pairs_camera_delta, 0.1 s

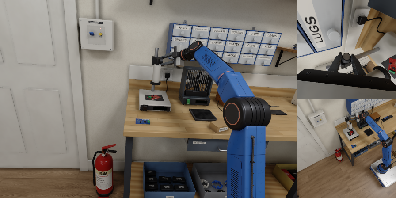R 96 -260 1196, -68 5 73, -4 99 -11, 38. Camera 508, 8 -91 -40

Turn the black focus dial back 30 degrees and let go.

position x=-1 y=-2 z=+0 rotation rx=-2.3 ry=-0.4 rz=+0.4 grip=-18
